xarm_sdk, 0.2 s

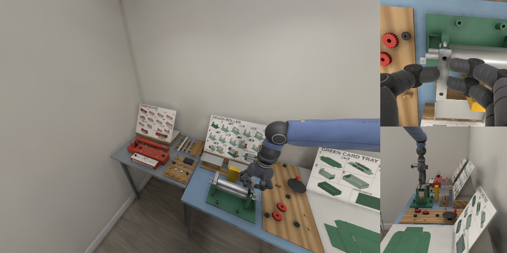R 625 -111 182, 0 0 -100, -2 100 0, 10, tips 0 -17 159, 15 16 162, -15 15 160. Base. Camera 138 32 829, 75 35 -56, 42 -91 0
arm.set_servo_cartesian([624.9, -111.2, 182.0, -179.9, 0.0, -178.8])
arm.set_gripper_position(55)
arm.move_thumb(0.0, -16.9, 158.5)
arm.move_index(15.2, 15.9, 161.6)
arm.move_middle(-15.2, 15.2, 160.0)
base.move(0.0, 0.0, 0.0)

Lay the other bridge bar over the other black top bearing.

arm.set_servo_cartesian([612.3, -111.7, 179.8, -180.7, -0.9, -178.2])
arm.set_gripper_position(1)
arm.move_thumb(0.0, -10.4, 154.5)
arm.move_index(15.2, 12.1, 159.4)
arm.move_middle(-15.2, 7.4, 155.6)
